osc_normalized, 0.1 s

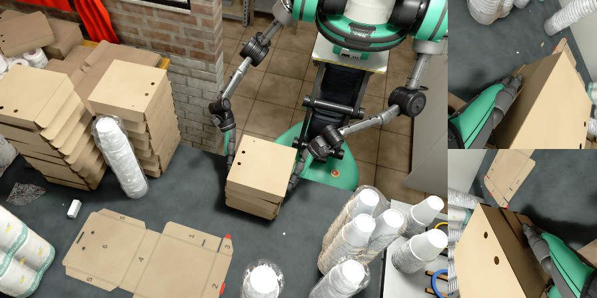R 538 -251 123, 19 95 -26, 57 -32 -75, 30, tips 56 104 74, 27 144 97, 4 154 101, -18 145 98, -40 123 85. L 541 -155 121, 18 -95 -25, -57 -31 76, 31, tips 56 -104 74, 26 -145 95, 3 -155 98, -18 -145 94, -39 -122 87. Base. Camera 1189 -111 1192, -52 -19 -83, -32 95 -2

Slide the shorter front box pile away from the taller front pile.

[-0.040, 0.042, 0.000, 0.000, 0.000, 0.000, 0.70, 0.000, 0.000, 0.000, 0.000, 0.000, 0.000, 0.000, 0.000, 0.000, 0.001, -0.007, 0.000, 0.000, 0.000, 0.000, -0.040, 0.046, -0.001, 0.000, 0.000, 0.000, 0.42, 0.000, 0.000, 0.000, 0.000, 0.000, 0.000, 0.000, 0.000, 0.000, 0.003, 0.004, 0.007, 0.000, -0.003, -0.009, 0.000, 0.000, 0.000]
